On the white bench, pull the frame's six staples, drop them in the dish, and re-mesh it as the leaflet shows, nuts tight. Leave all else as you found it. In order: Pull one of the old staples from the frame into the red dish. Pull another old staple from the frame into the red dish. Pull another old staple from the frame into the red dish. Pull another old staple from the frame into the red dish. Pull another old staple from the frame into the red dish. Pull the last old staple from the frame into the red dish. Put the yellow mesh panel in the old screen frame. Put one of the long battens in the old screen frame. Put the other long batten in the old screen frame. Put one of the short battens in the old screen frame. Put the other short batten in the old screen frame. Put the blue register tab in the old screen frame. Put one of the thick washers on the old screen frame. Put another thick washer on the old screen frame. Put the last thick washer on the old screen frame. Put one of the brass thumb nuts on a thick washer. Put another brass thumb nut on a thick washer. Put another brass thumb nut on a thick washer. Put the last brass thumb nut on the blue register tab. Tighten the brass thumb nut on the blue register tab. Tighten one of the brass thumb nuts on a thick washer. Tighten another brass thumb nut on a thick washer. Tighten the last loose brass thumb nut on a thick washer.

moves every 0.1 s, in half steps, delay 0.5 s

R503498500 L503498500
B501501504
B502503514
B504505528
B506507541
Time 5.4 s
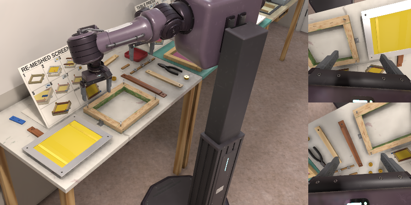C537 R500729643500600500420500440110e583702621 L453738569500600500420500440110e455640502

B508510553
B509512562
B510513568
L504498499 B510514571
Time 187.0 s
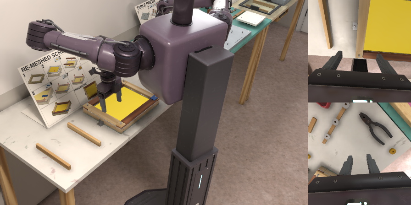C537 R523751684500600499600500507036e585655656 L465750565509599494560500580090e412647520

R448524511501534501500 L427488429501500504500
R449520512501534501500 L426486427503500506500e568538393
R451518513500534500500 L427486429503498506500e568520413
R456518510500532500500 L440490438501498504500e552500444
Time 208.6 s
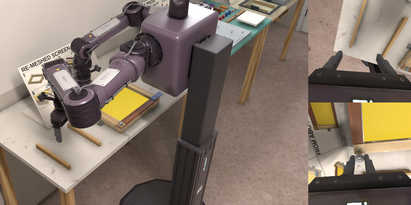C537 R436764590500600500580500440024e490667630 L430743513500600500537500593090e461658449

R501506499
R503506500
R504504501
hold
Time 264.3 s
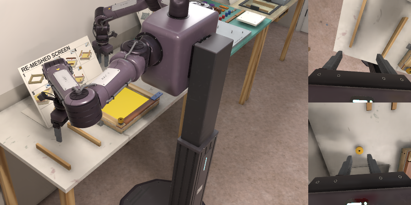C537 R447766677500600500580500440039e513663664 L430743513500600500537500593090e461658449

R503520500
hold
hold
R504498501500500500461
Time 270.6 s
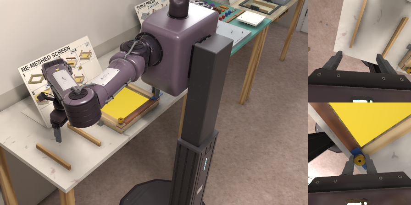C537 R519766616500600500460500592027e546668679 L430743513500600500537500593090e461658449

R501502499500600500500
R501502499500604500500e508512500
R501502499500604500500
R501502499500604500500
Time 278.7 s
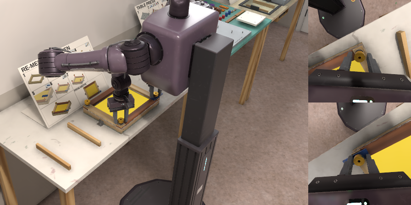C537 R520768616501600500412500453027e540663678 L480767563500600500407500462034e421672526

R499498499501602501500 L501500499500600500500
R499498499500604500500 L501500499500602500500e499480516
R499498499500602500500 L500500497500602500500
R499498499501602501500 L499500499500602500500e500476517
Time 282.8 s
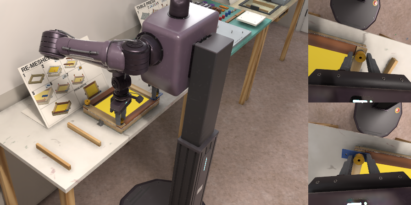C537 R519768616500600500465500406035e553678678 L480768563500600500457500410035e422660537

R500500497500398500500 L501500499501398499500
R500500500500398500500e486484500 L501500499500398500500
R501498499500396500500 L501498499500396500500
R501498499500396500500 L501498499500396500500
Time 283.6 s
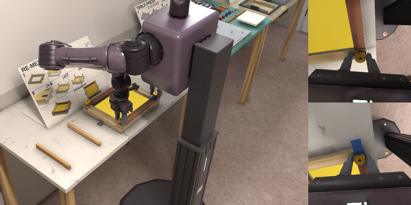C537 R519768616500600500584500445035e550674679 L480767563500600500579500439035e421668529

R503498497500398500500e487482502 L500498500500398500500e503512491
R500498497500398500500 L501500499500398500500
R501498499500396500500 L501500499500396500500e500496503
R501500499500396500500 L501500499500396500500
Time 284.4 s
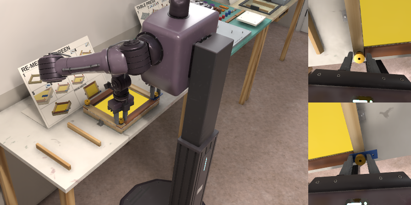C537 R519768616500600500553500585035e544668679 L480768562500600500560500580035e422675524

R501498499499396501500e504500501 L501500499500398500500e504506496
R501498499500396500500e511506503 L501500499500398500500e499494504
R501500499500398500500 L501498499500396500500
R501500499500398500500e500500500 L501498499500396500500e501508493
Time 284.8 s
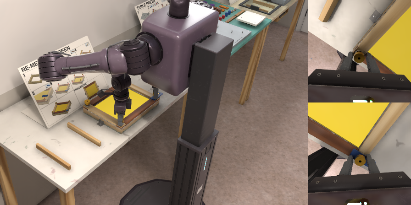C537 R519768616500600500477500597035e543666679 L480767562500600500484500599035e422674524

R501498499500398500500e504504501 L501500499500398500500e497492506
R501498499500398500500 L501500499500398500500
R501500499500396500500 L501498499500396500500e501506493
R500500497500406500500 L501500499500406500500
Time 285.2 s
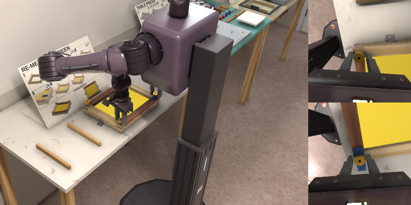C537 R519768616500600500414500551035e543666679 L480767563500600500418500558035e422675523

R501500499500446500500 L501500499500446500500
R500498500500484500500
R501498499500498500500 L501498499500498500500
R501500499500500500465 L501498499500500500465
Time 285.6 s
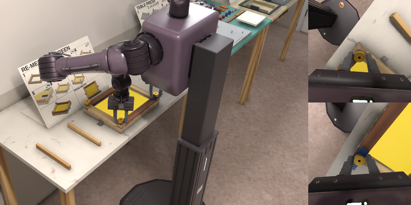C537 R519768616500600500403500475035e542665679 L480767562500600500402500482035e422676523

hold
hold
hold
R500498497
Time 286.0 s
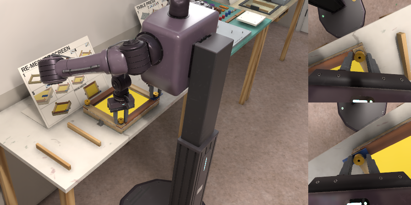C537 R519768616500600500412500452035e541664678 L480767562500600500409500459035e422677522

hold
R499498496500510500500 L501500499500510500500
R499498496500550500500 L501500499500548500500
R499498496499588501500 L501500499500586500500e493482510
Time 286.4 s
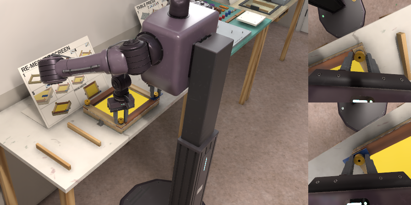C537 R520768616501600500412501452026e541664678 L480767562500600500409500459026e422677522

R499498496501602501500 L501500499500602500500
R499498496500606500500 L501500499500606500500
R499498496499606501500e516510501 L500500497500604500500e496480513
R499498496501606501500 L499500499500604500500
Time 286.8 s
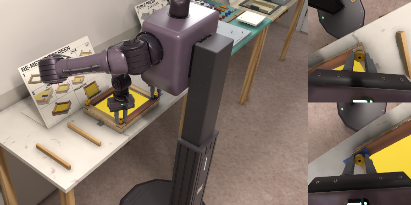C537 R520768616501600500406501467025e542665679 L480767562500600500403500474025e422676523

R499498496500606500500 L499500499500604500500
R499498496499606501500 L499500499500604500500e499478516
R499498496501606501500 L497500500500606500500
R499498496500606500500 L497500500500606500500
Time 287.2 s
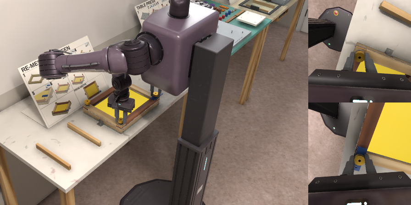C537 R520768616501600500410500544025e545668679 L480767562500600500414500551025e421672526

R499498496499606501500 L497500500500604500500e502478518
R499498496501606501500 L497500500501604501500
R497498497500604500500e506508500 L497500503501604501500
R497498497500606500500 L497500503500604500500e502472524
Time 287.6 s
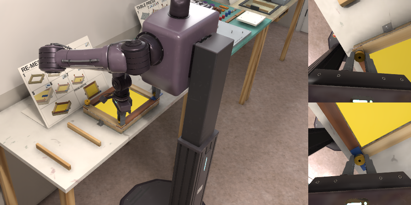C537 R520768616500600500470500595025e548672679 L480767562500600500478500598025e421668529

R497498497501606501500 L497498503501604501500e500488508
R497498497500606500500 L499498504501604501500
R497496497500606500500 L499498504503604500500e501490504
R497496497501606501500 L499498504503606500500e498504490
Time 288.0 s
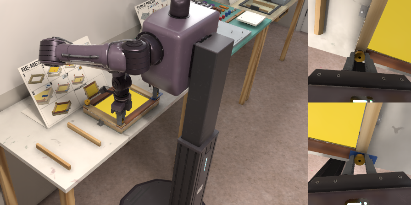C537 R520768616500600500548500588025e551675679 L480768562500600499555500583025e421663533

R497496497501606501500 L500498506501604499500
R497496497501606501500e504506499 L500498506501604499500e499502496
R497496497500606500500e493490501 L501498504503604500500e499502496
R499496496500606500500e492492503 L501498504503604500500
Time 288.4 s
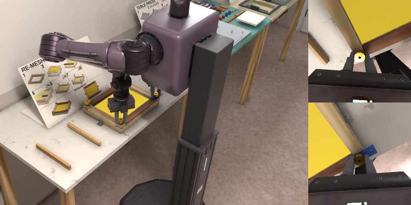C537 R520768616500600500597500525025e553677678 L480768562500600499598500518025e421661536

R500496497501606501500 L501498504501604499500e500502494
R500496497501606501500e499502501 L503498503501604499500
R500496497500604500500e493490501 L503498503501604499500e499504496
R500496497499604501500 L503498503501606499500e500504492
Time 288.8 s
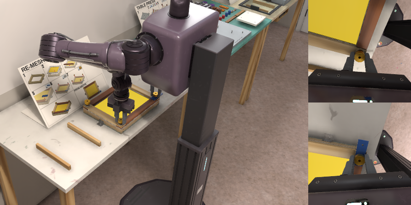C537 R520768616500600500585500448025e553678678 L480768562500600499581500441025e421662535

R500496497500604500500 L503498503501604499500
R500496497500594500500e504506499 L504498501500594500500
R500496497501556501500 L504498501500556500500
R499496496501518501500
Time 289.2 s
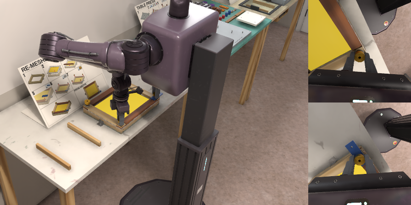C537 R520768616501600500521500402025e553678678 L479768562500600500513500401025e421661535

L503498500
hold
R499496496500500500510 L503498500500500500510
hold
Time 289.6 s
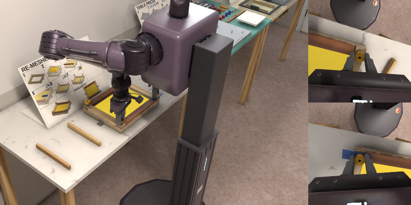C537 R520768616501600500458500409025e554679678 L480768562500600500451500413025e422659537

hold
hold
hold
hold
R501500501500490500500 L501500499500490500500
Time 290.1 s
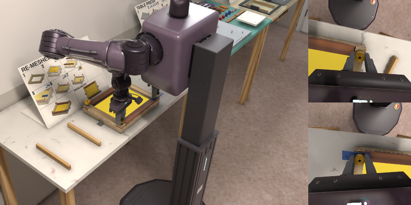C537 R520768616501600500457501410025e553679678 L480768562500600500450500413025e422659537

R503500500500450500500 L501500499500450500500
R501498499500412500500 L501498499500412500500
R500498497500398500500e490486504 L500498497500398500500
R500500497500396500500 L500500497501396501500
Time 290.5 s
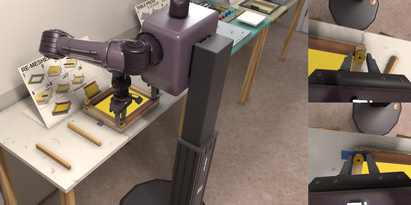C537 R519768616501600500457500410035e553679678 L480767562500600500450500413035e422659537

R501500499501396501500 L501500499501396501500
R503500497500396500500e490488504 L501500499500396500500
R501498499500394500500 L501498499500396500500
R500498500500394500500 L501498499500396500500
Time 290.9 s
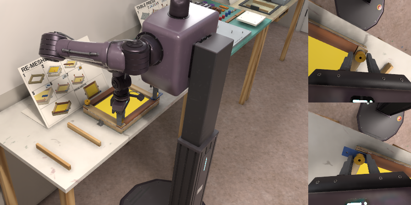C537 R519768616500600500502500400035e552677678 L480767563500600500494500400035e421663534

R501498499500396500500e492484503 L503500497500396500500
R501500499500396500500 L501500499501396501500
R501500499500396500500 L501500499501396501500e501514487
R501498499500396500500 L501500499500396500500
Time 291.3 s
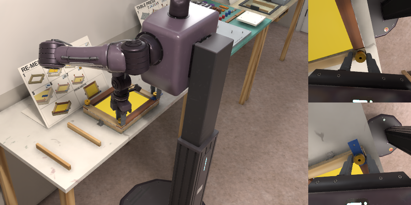C537 R519768616500600500573500432035e550675678 L480768563500600500568500427035e421668529

R500498497500396500500e486484503 L501498499500394500500
R500498497500396500500 L501498499500396500500
R501498499500394500500 L501500499500396500500e500500500
R503500497499396501500e490482502 L501500499500396500500e500492506
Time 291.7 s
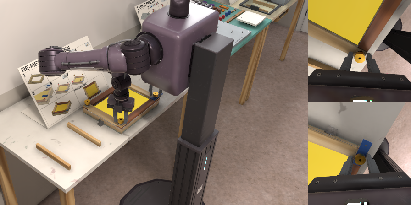C537 R519768616500600500600500506035e548672679 L480767563500600500600500498035e421672526

R501500499499396501500 L501498499500396500500
R501498499500394500500 L501498499500396500500e501502496
R501498499500396500500e496496499 L501500499499396501500e499492510
R501498499500396500500e504502501 L501500499499396501500
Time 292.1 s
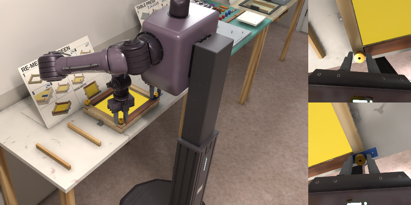C537 R519768616500600500564500577035e545669679 L480767563500600500570500571035e422675524

R503500500500396500500 L501500499500394500500e501506493
R501500499500396500500e501500501 L501498499500394500500e497494500
R500498497500394500500 L501498499500396500500e499494501
R501498499500394500500e497496500 L501500499500396500500
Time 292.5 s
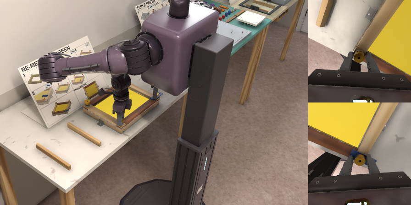C537 R519768616500600500489500599035e543666679 L480767562500600500498500600035e422675524

R501500499499396501500 L501500499500396500500e497498497
R501500499500396500500e507506501 L501500499500396500500e499494504
R501498499500396500500 L501498499500396500500
R501500499500406500500 L501498499500406500500
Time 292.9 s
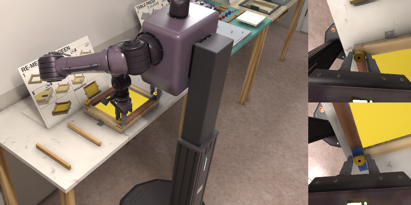C537 R519768616501600500421501561035e542666679 L480767562500600500426500567035e422675524

R501500499500444500500 L501500499500444500500
R501498499500482500500 L501500499
hold
R501500499500502500465 L501498499500500500465
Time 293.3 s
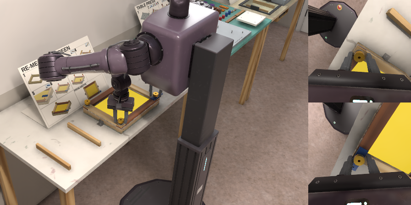C537 R519768616500600500401500484035e543666679 L480768563500600500400500493035e422676523

Le499492504
hold
R501498499
hold
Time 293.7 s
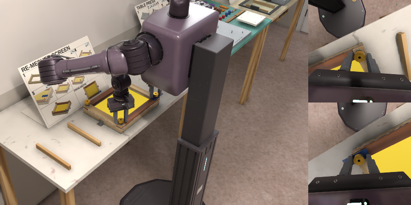C537 R519768616500600500413500451035e542665679 L480768562500600500409500459035e422677522

hold
R500498497501510501500 L501500499500510500500
R500498497501548501500 L501500499500550500500
R499498496500586500500 L501500499500588500500
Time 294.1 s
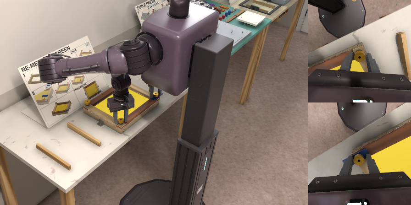C537 R520768616501600500412501452028e542665679 L480767563500600500409500459027e422676522

R499498496499602501500 L501500499501602501500e496482513
R499498496499606501500 L501500499501604501500
R499498496500606500500e511510503 L501500499500604500500
R499498496500606500500 L499498499500604500500
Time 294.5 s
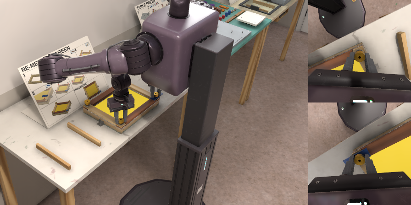C537 R520768616500600500409501459026e542666679 L480767562500600500405500467026e422676523

R499498496500606500500 L499498499500604500500e499478516
R499498496500604500500 L499498499500604500500
R499498496500604500500 L497498500500606500500
R499498496500606500500 L497498500500606500500e499474518
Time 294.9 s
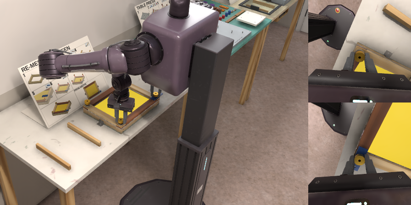C537 R520768616501600500406500535025e545669679 L480768562500600500410500543025e421672526

R499498496500606500500 L497498500501604501500
R499498496501604501500e506510500 L499498501501604501500
R499498496501606501500 L497498503500604500500
R499498496500606500500 L497498503500604500500
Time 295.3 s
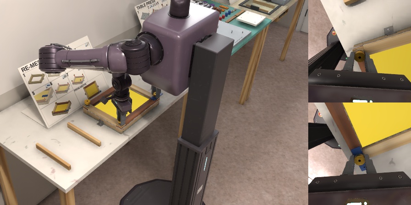C537 R520768616501600500460500592025e549673679 L480768562500600500469500595025e421668529

R499498496500604500500 L497498503503604500500e501490501
R499498496500604500500 L499498504503604500500
R499498496500606500500e504506499 L499498504503606500500e499496504
R499498496500606500500 L499498504503606500500e499502493
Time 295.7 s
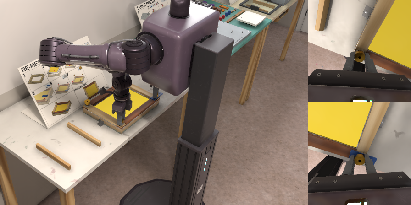C537 R520768616500600500539500592025e551675678 L480768562500600499547501588025e421663534

R499498496500604500500 L500498506501604499500
R499498496500604500500e493494501 L500498506501604499500e499504493
R499498496500606500500 L501498504501604499500
R499498496500606500500e500502500 L501498504501604499500e497498500
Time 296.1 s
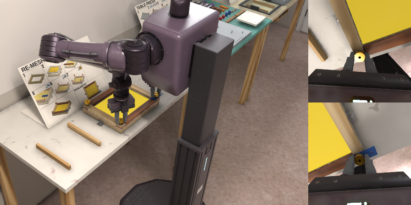C537 R520768616500600500594500535025e553678678 L480768562500600499596500527025e421661535

R499498496499606501500 L501498504501604499500e497502492
R499496496499604501500e494492500 L503498503501604499500
R499496496500604500500 L503498503501606499500e499498496
R499496496500604500500 L503498503501604499500e500504492
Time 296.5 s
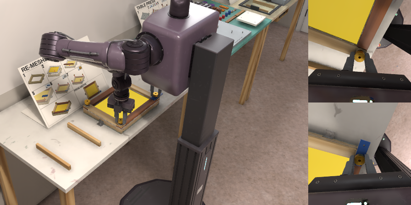C537 R520768616500600500590500457025e553678678 L480768562499600499586500449025e421662535

R499496496501606501500 L503498503501604499500
R497496497501596501500e503506500 L504498501501594499500
R499496496499556501500 L504498501501556499500
hold
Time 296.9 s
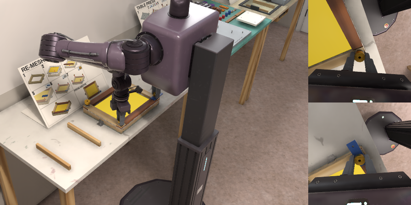C537 R520768616501600500531500405025e553678678 L480768562499600500522500403025e421661535

hold
R499496496500500500510 L503498500499500499510
hold
L503498500501498499500
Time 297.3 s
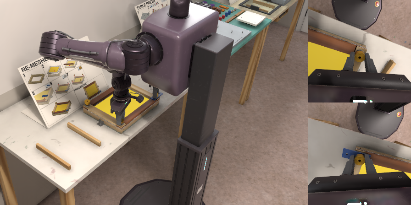C537 R520768616501600500461500408025e554680678 L480768562499600500453500412025e422659537

R500498497
hold
R503500500500472500500 L503498500500472500500
R503500500500428500500 L501498499500428500500
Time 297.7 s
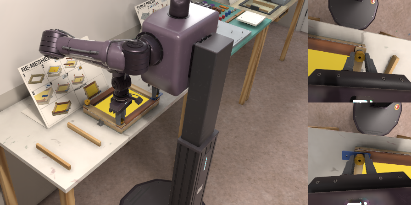C537 R520768616501600500458501409025e554680677 L480768562500600499449499414025e422659537

R501498499499404501500e494484503 L500500497500402500500
R500498497500396503500 L501500496500396500500
R500498497501396501500 L501500499500396500500
R501500499501396499500 L501500499500396500500
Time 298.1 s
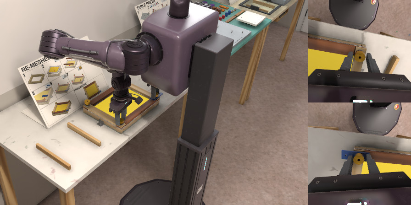C537 R519768616501600500461500408035e554679678 L480768562500600500453500412035e422660536

R501500499500396500500e489486503 L501498499500396500500
R501498499500396500500 L501498499500396500500
R501498499500394500500 L501500499500396500500e501514487
R501498499500396500500 L501500499500396500500
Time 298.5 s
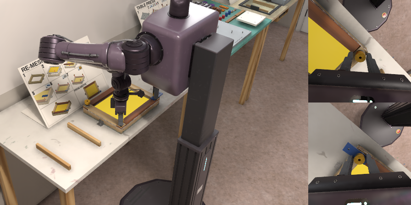C537 R519768616500600500532500405035e552677678 L480767562500600500524500403035e421665532

R501500499500396500500 L501498499500394503500
R501500499500396500500e489484503 L501500499499394501500
R501498499500396500500 L501500499500396500500
R500498497499396501500 L501500499501396501500
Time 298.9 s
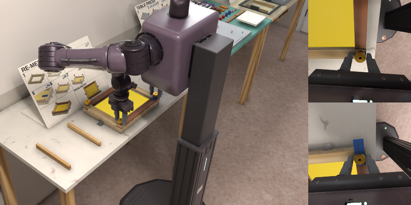C537 R519768616500600500590500457035e550674679 L480767562501600500586499450035e421669528

R500500497499396501500 L500498497500396500500
R503500500501396501500e486482500 L501498499500396500500e497494503
R501498499501396501500 L501500499500396500500e499490507
R501498499500396500500 L500500500500396500500
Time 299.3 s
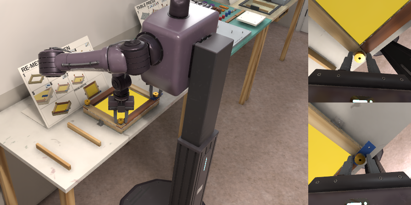C537 R519768616500600500593500536035e547671679 L480768563500600500596500528035e421674525

R501498499500396500500 L501498499500394500500e501500499
R501498499500394500500 L503498497500394500500e500490508
R501500499500394500500e503502500 L501500499500396500500
R501500499500396500500 L501500499500396500500e504508496
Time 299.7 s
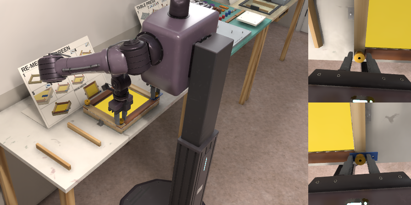C537 R519768616500600500539500592035e545668679 L480767562500600500546500589035e422675524

R501498499500396500500 L501498499499396501500e500496508
R501498499500396500500e503502500 L501498499500396500500
R501500499500396500500 L501500499500394500500e500504494
R501500499500396500500 L503500497500394500500e499492504
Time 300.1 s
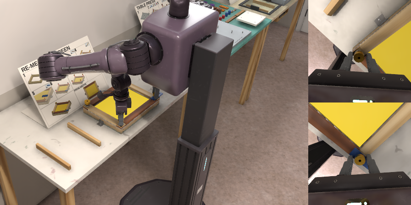C537 R519768616500600500460500592035e543666679 L480767562500600500468500595035e422675523

R501498499500396500500 L501500499500396500500
R501500499500396500500 L501500499500396500500e501508493
R500500497500424500500 L501498499500424500500
R501498499500466500500 L501498499500468500500
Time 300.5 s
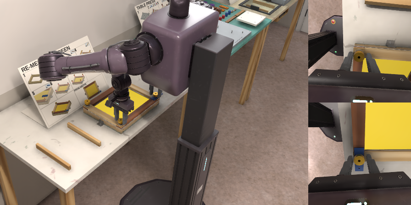C537 R519768616500600500406500535035e543666679 L480767562500600500409500542035e422676523

L501500499500492500500
R503498500500500500465 L501500499500500500465
hold
R501500499 L501498499500500500500
